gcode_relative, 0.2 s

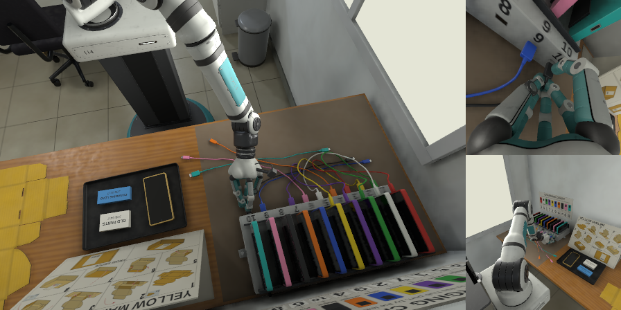R 675 341 842, 80 -17 -58, -25 -97 -6, 0, tips 0 -10 151, 33 -11 145, 5 -2 146, 1 9 150, -6 1 150. Base. Camera 822 288 1599, -38 6 -92, 19 98 -2

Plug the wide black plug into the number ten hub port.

G91 G1 X2.3 Y0.1 Z-0.2 A0.0 B0.0 C0.0 S3.1
M100 (thumb) 0.0 2.3 -1.5
M100 (index) -2.1 1.0 -0.2
M100 (middle) -1.9 -1.8 -0.9
M100 (ring) 1.5 -2.8 -1.4
M100 (little) 2.7 0.9 -1.4
